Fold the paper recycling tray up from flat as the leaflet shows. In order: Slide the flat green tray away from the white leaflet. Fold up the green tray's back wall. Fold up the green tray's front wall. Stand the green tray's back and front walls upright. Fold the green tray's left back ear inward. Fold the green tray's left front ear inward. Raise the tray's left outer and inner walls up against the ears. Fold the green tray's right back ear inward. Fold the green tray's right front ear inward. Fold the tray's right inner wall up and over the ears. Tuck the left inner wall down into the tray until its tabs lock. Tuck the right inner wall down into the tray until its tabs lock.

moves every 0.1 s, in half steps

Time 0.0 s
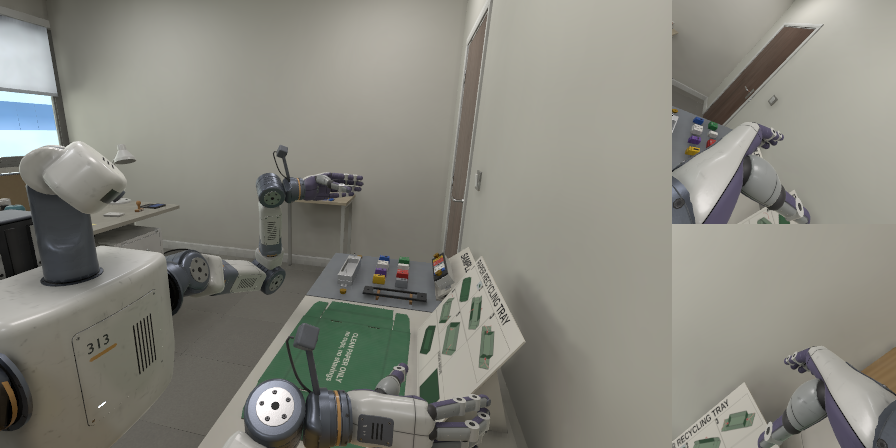C516 R539585347571514569571490430096t515488623i521606624m504606625r487607622l472604602e450609264 L515537480595504469469509405096t515512623i521394624m504394625r487393622l472396602e450614502

hold
R500498500 L500498500
R500492500e500492500 L500492500e500492500
R500482500e500482500 L500482500e500482500
R500474500e500474500 L500474500e500474500
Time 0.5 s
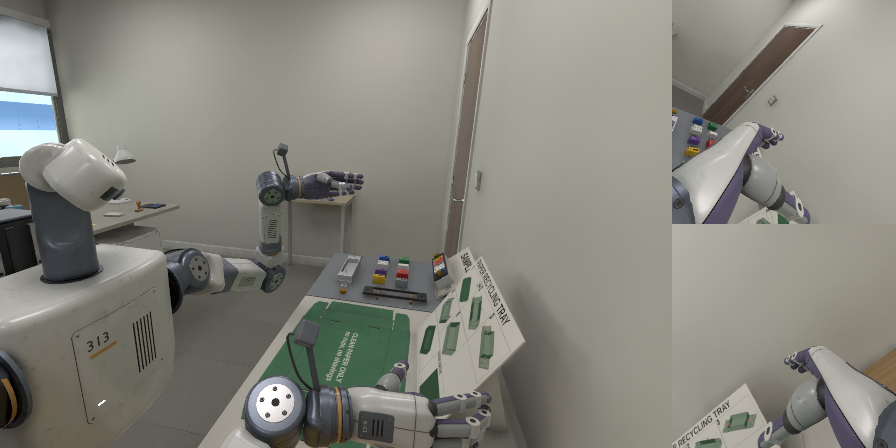C516 R540583347571514569571490430096t515488623i521606624m504606625r487607622l472604602e450607264 L515535480595504469469509405096t515512623i521394624m504394625r487393622l472396602e450612502

R500466500e500466500 L498466499e500468500
R500458500e500460500 L500458500e500458500
R500450500e500454500 L500450500e499450502
R498446499e502450501 L500446500e500444504
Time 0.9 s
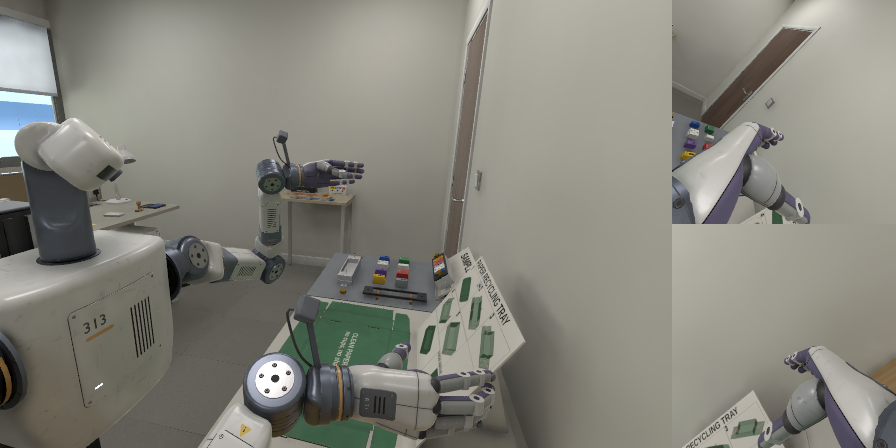C516 R540575347571514569571490430096t515488623i521606624m504606625r487607622l472604602e450599264 L515526480595504469469509405096t515512623i521394624m504394625r487393622l472396602e450603502

R500448500e503452499 L500448500e500446504
R500458500e500458500 L500458500e500458500
R500458500e500458500 L500458500e500458500
R500460500e500458500 L500460500e501460498
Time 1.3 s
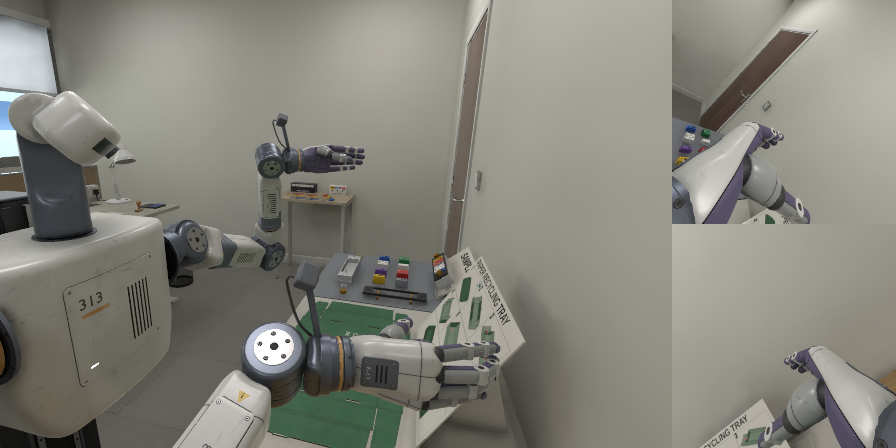C516 R539566347571514569571490430096t515488623i521606624m504606625r487607622l472604602e450589264 L515517480595504469469509406096t515512623i521394624m504394625r487393622l472396602e450593503

R500458500e500458500 L500458500e500458500
R500460500e500458500 L500460500e500460500
R500460500e500460500 L500460500e500460500
R500462500e500460500 L500462500e501462498
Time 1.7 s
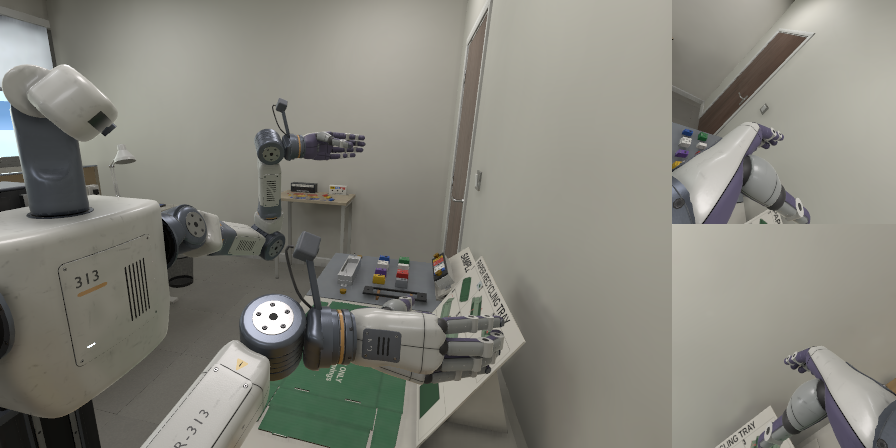C516 R539557347571514569571490430096t515488623i521606624m504606625r487607622l472604602e450581264 L515509480595504469469509405096t515512623i521394624m504394625r487393622l472396602e450585503

R500456500e500458500 L500456500e500456500
R500458500e500458500 L500458500e500458500
R500458500e500460500 L500458500e500458500
R500460500e500460500 L500460500e500462500
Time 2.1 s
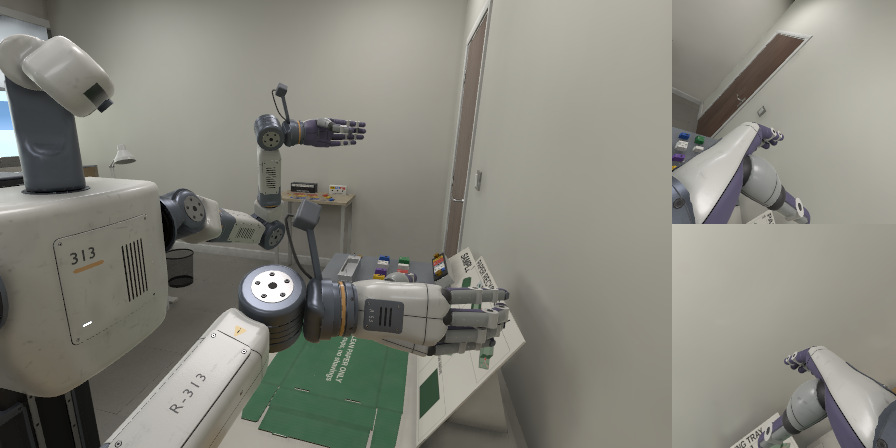C516 R539548347571514569571490430096t515488623i521606624m504606625r487607622l472604602e450572264 L515499480595504469469509405096t515512623i521394624m504394625r487393622l472396602e450576503

R500460500e500458500 L500460500e500460500
R500460500e500460500 L500462500e500462500
R500460500e500462500 L500460500e500460500
R500460500e500460500 L500460500e500460500
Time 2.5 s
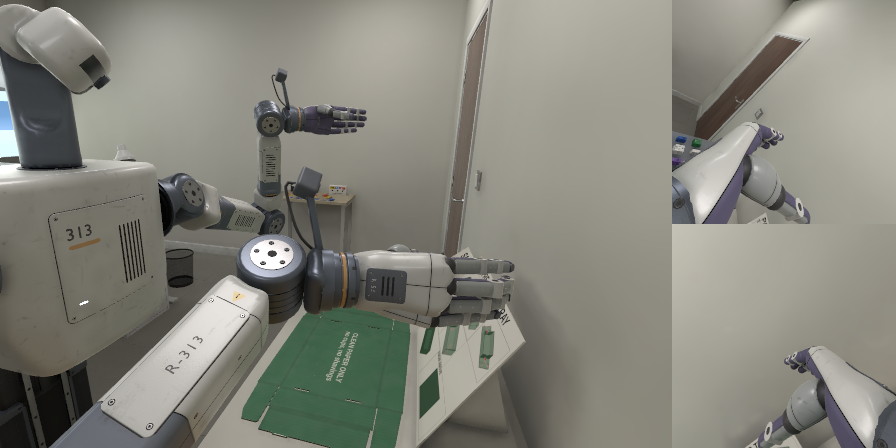C516 R539539347571514569571490430096t515488623i521606624m504606625r487607622l472604602e450564264 L515491480595504469469509405096t515512623i521394624m504394625r487393622l472396602e450568503

R500462500e498460499 L500462500e500462500
R500462500e498462499 L500462500e499464497
R500456500e500458500 L500456500e500456500
R500456500e500456500 L500456500e500456500
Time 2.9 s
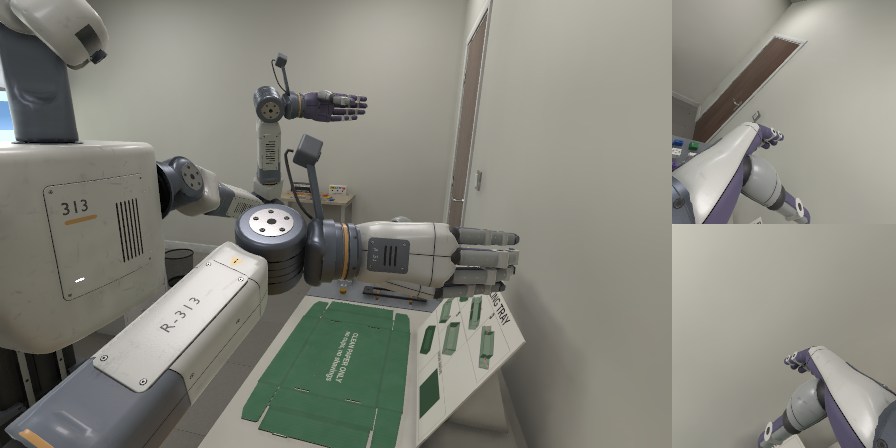C516 R539532347571514569571490430096t515488623i521606624m504606625r487607622l472604602e450555264 L515483480595504469469509405096t515512623i521394624m504394625r487393622l472396602e450559502

R500458500e500456500 L500456500e500458500
R500458500e500456500 L500458500e500458500
R500460500e500460500 L500460500e500460500
R500460500e500460500 L500460500e500460500
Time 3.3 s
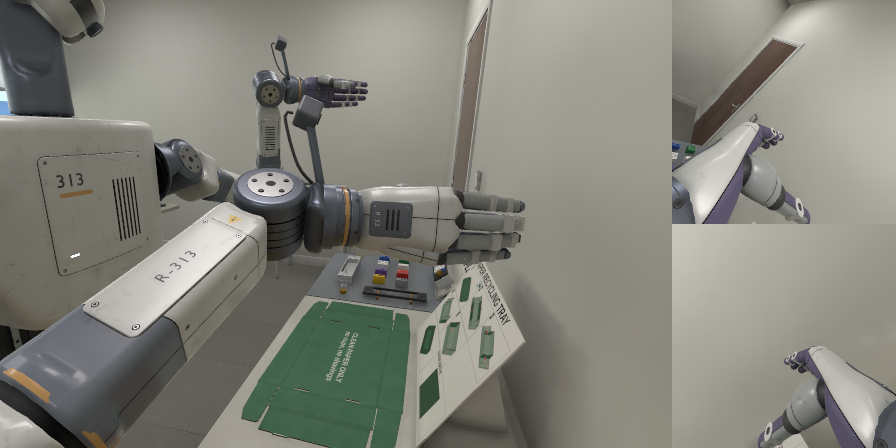C516 R539523347571514569571490430096t515488623i521606624m504606625r487607622l472604602e450546264 L515474480595504469469509405096t515512623i521394624m504394625r487393622l472396602e450550503

R500458500e500458500 L500458500e500458500
R500456500e500456500 L500456500e500456500
R500460500e498460499 L500460500e501462498
R500466500e498462499 L500466500e501470494
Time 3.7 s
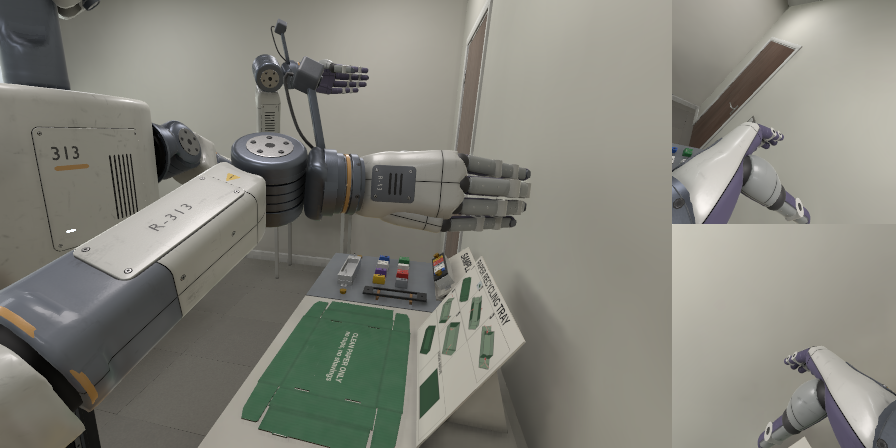C516 R539513347571514569571490430096t515488623i521606624m504606625r487607622l472604602e450538264 L515465480595504469469509405096t515512623i521394624m504394625r487393622l472396602e450542502

R500476500e496470498 L500476500e501480494
R500486500e498480499 L500484500e499486497
R500494500
hold
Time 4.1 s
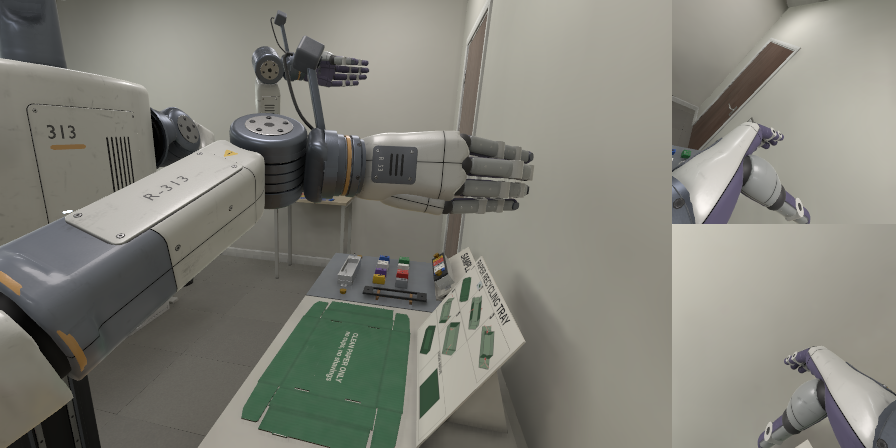C516 R539510347571515569571490430096t515488623i521606624m504606625r487607622l472604602e449533264 L515461480595504469469509405096t515512623i521394624m504394625r487393622l472396602e450539502

hold
B500502500
B500508500
B500518500
